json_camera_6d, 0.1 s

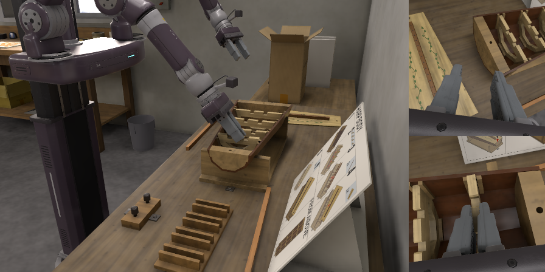R 96 -2 967, 61 79 9, -36 38 -85, 10. L 144 -311 1340, 47 85 -24, -77 27 -57, 40. Base. Camera 516, -2 -92 -40
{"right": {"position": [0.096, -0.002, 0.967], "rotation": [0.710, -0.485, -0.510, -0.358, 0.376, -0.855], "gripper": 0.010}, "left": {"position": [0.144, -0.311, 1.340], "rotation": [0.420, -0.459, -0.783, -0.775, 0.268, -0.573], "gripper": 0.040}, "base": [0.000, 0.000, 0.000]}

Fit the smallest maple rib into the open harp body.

{"right": {"position": [0.096, 0.000, 0.967], "rotation": [0.709, -0.486, -0.511, -0.358, 0.376, -0.855], "gripper": 0.000}, "left": {"position": [0.144, -0.312, 1.340], "rotation": [0.420, -0.459, -0.783, -0.775, 0.268, -0.572], "gripper": 0.040}, "base": [0.000, 0.000, 0.000]}
